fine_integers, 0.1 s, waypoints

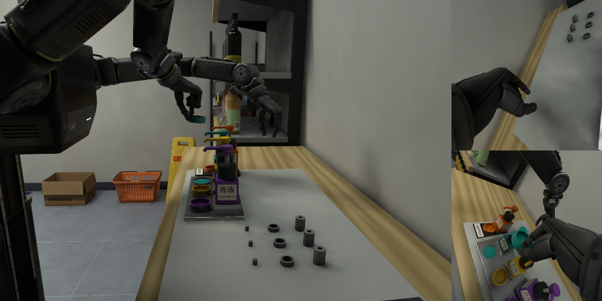R 380 113 1099, 10 10 -99, 85 51 14, 0, tips 14 33 104, 15 43 106, 5 38 53, -9 36 47, -18 35 43. L 624 173 1034, 0 0 -100, -74 67 0, 11, tips 13 -22 104, 13 -56 106, 6 -36 62, -8 -34 56, -18 -33 50. Base. Camera 379 -780 1217, 11 96 -24, 99 -11 0
38012,11259,109940,15185,26958,2083,0,1385,3273,10438,1523,4313,10560,535,3814,5252,-887,3583,4721,-1829,3511,4261,62361,17251,103375,12698,-28713,51,1149,1250,-2227,10421,1304,-5632,10574,559,-3640,6197,-832,-3362,5562,-1794,-3263,4985,0,0,0

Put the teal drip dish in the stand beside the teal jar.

36947,12342,103812,15567,26957,1304,0,1577,4182,10130,1599,3315,10166,537,3817,5244,-812,3465,4842,-1749,3374,4354,62322,17187,103349,12679,-28634,220,1143,1240,-2238,10421,1294,-5613,10573,554,-3562,6166,-839,-3404,5501,-1736,-3264,4927,-5,8,2
